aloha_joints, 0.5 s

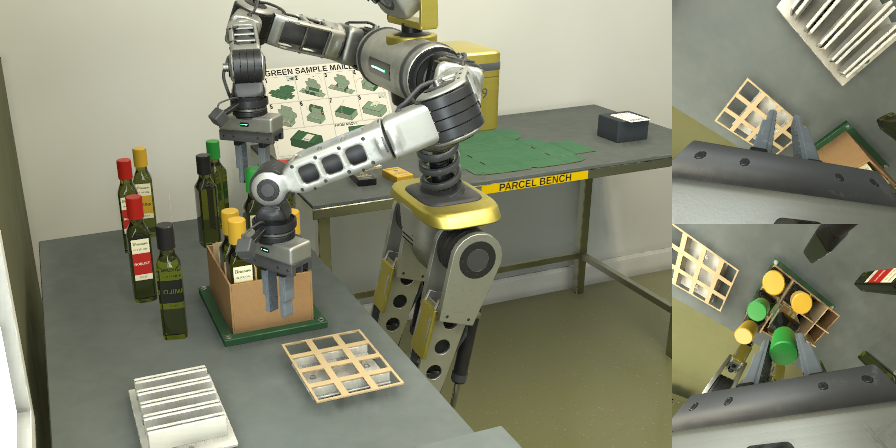R joints 108 -4 -103 79 110 -80 30, 403 97 1052, 0 0 -100, 76 -65 0, 33. L joints 103 66 -123 93 -86 68 57, 437 391 922, 0 0 -100, 52 -85 0, 22. Torso joints 464. Base. Camera 714 1587 1522, -28 -89 -35, -95 31 -3
[1.793, 1.148, -2.155, 1.631, -1.500, 1.186, 0.992, 0.20, 1.881, -0.077, -1.795, 1.379, 1.925, -1.398, 0.531, 0.30, 0.464, 0.000, 0.000, 0.000]

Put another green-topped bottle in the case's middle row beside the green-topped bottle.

[1.795, 1.149, -2.155, 1.633, -1.500, 1.188, 0.993, 0.20, 1.773, -0.102, -1.897, 1.386, 1.842, -1.278, 0.556, 0.00, 0.464, 0.000, 0.000, 0.000]
